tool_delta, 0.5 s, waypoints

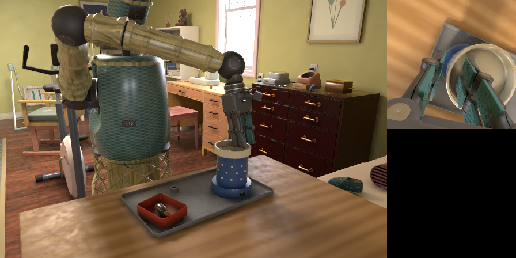R 155 286 893, 17 96 -21, -76 0 -65, 28. Camera 443, 0 27 96, 100 0 0

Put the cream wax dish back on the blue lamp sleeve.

R509502464499505500500
